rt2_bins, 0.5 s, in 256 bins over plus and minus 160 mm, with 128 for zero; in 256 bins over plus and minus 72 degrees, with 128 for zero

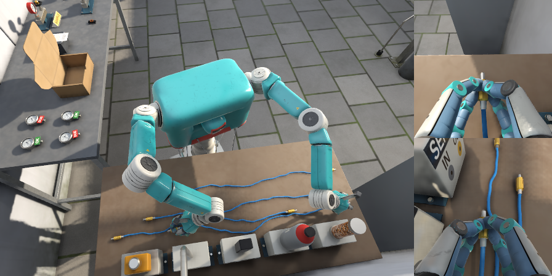R 476 -319 46, -10 -75 -65, -64 55 -53, 7, tips 0 -3 122, 7 0 123, 0 16 122, -15 0 121. L 661 364 56, 21 73 -65, 81 25 54, 7, tips 0 5 122, 6 0 123, 0 -16 122, -16 0 122. Base. Camera 662 -255 1036, -46 19 -87, 39 92 0

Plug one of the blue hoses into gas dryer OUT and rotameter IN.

0 133 169 146 125 127 178 255 128 128 128 128 128 128 129 127 127 128 129 128 117 108 145 130 125 75 255 128 125 126 125 128 125 128 131 125 131 128 126 128 128 128
